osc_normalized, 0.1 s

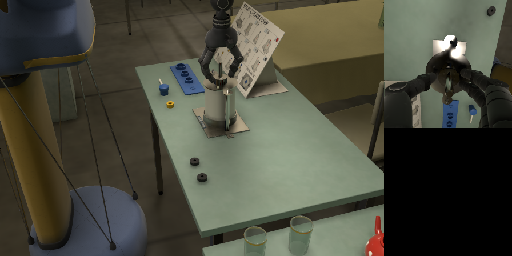R 609 -164 195, 0 0 -100, -99 -13 0, 53, tips 0 -38 177, 15 37 178, -15 37 178. Base. Camera 336 -1520 876, 10 83 -55, 99 -14 -3

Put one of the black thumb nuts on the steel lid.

[-0.002, 0.000, 0.106, 0.000, 0.000, 0.000, 0.30, 0.000, 0.000, 0.000, 0.000, 0.000, 0.000, 0.000, 0.000, 0.000, 0.000, 0.000, 0.000]
